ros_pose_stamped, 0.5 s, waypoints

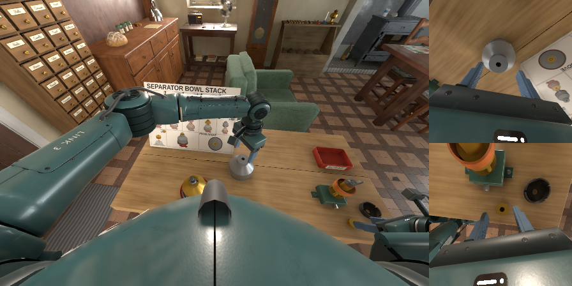R 202 -483 64, 33 6 -94, 20 -98 0, 53. L 430 -111 131, 0 0 -100, 85 53 0, 72. Base. Head 0 50. Camera 106 0 572, 64 0 -77, 0 -100 0
right_pose: {position: {x: 0.2023, y: -0.4826, z: 0.0640}, orientation: {x: -0.981, y: -0.097, z: -0.170, w: 0.016}}
right_gripper: {position: 0.0532}
left_pose: {position: {x: 0.4304, y: -0.1107, z: 0.1309}, orientation: {x: -0.486, y: -0.874, z: -0.002, w: 0.002}}
left_gripper: {position: 0.0718}
base: {forward: 0.0000, left: 0.0000, turn_left: 0.000}
head: {pan: 0.001, tilt: 0.874}

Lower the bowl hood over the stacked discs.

right_pose: {position: {x: 0.2025, y: -0.4825, z: 0.0639}, orientation: {x: -0.981, y: -0.096, z: -0.170, w: 0.016}}
left_pose: {position: {x: 0.4282, y: -0.1131, z: 0.1135}, orientation: {x: -0.487, y: -0.874, z: -0.003, w: 0.004}}
base: {forward: 0.0003, left: 0.0003, turn_left: 0.001}
